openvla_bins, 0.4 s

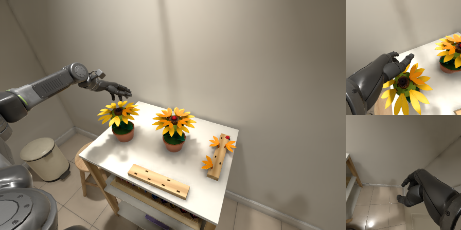R 529 176 364, -13 66 74, 75 -42 51, 17, tips 15 25 125, 15 69 126, 7 44 74, -10 41 66, -21 39 59. L -246 -54 753, 31 81 50, -36 59 -73, 33, tips 70 -76 96, 21 -132 108, 2 -117 125, -16 -90 122, -28 -60 101. Base. Head 30 39. Camera 1465, 0 -77 -63

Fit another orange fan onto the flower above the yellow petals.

128 128 128 128 128 128 45 128 128 128 128 128 128 128 128 128 128 128 128 128 128 128 128 128 128 128 128 128 56 126 131 129 127 144 141 130 147 141 128 132 131 126 115 120 128 128 128 128 128
